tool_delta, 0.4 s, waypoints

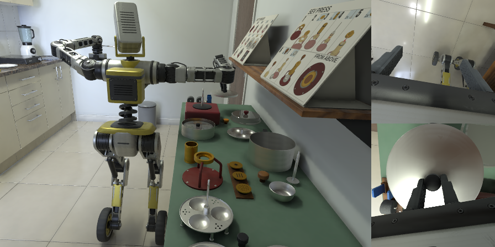R 277 377 1659, 24 97 8, 32 0 -95, 29. L -604 300 1777, 0 100 0, 100 0 -3, 110. Base. Camera 534, 1 36 93, 100 -4 0

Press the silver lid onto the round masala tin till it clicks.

R500501498500500500472 L499500499500500500500 B430500500
